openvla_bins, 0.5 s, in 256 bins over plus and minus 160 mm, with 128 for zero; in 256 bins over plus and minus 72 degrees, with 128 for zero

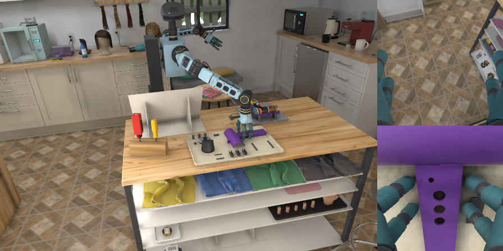R 312 48 1541, 5 89 46, -20 -44 87, 55, tips 19 -36 131, 19 35 131, -19 35 131, -19 -36 132. L 256 -661 2272, 82 55 16, -14 47 -87, 112, tips 19 66 131, 19 -66 131, -19 -66 131, -19 66 131. Base. Camera 793, -6 -89 -46

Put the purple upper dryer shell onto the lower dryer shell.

128 128 128 128 128 128 63 128 138 128 128 121 128 128 117 127 128 137 128 128 128 128 128 128 128 255 128 128 128 128 128 128 128 128 128 128 128 128 128 128 128
